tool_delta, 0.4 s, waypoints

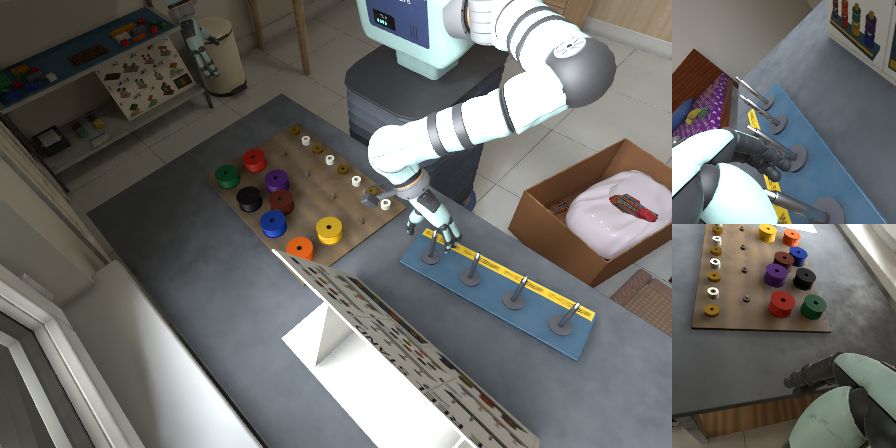R -362 599 1020, 30 89 33, 2 34 -94, 81, tips 13 -10 103, 18 89 104, 3 90 105. L 133 679 467, 0 100 0, -85 0 53, 63, tips 13 -1 105, 20 -77 106, 6 -78 105. Base. Camera 1500, -6 80 60, 100 7 0

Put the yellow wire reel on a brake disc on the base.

R499501500t500500500i500500500m500500500 L569613496501499537502t500501500i500499500m500499500 B500500500
